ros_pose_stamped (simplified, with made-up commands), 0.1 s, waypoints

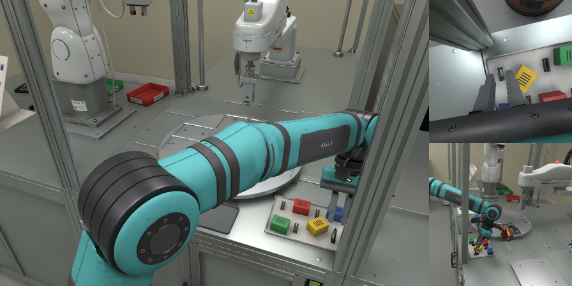R 506 -605 74, -34 13 -93, 35 94 0, 18. Base. Camera -47 -308 647, 84 0 -54, 0 -100 0
pose: {position: {x: 0.5058, y: -0.6052, z: 0.0743}, orientation: {x: -0.173, y: -0.967, z: -0.034, w: 0.183}}
gripper: {position: 0.0178}
base: {forward: 0.0000, left: 0.0000, turn_left: 0.000}

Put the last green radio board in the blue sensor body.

pose: {position: {x: 0.5044, y: -0.6073, z: 0.0735}, orientation: {x: -0.176, y: -0.966, z: -0.033, w: 0.187}}
